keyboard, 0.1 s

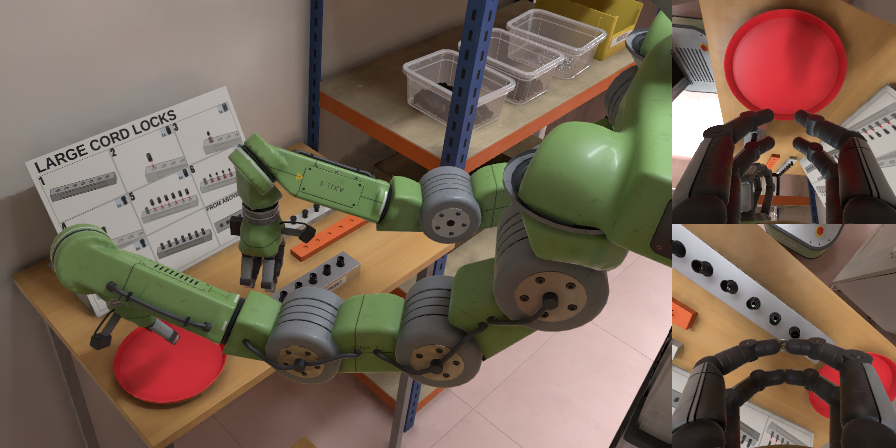R -89 858 875, 1 100 1, -15 1 -99, 4, tips 18 -11 131, 18 9 130, -18 6 130, -18 -6 130. L -238 839 754, 24 89 39, -85 0 52, 21, tips 18 19 146, 18 -19 146, -18 -18 146, -18 19 147. Base. Camera 943, 3 64 77, 100 -4 0

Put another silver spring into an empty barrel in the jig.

R> a2 f5 s3 x4
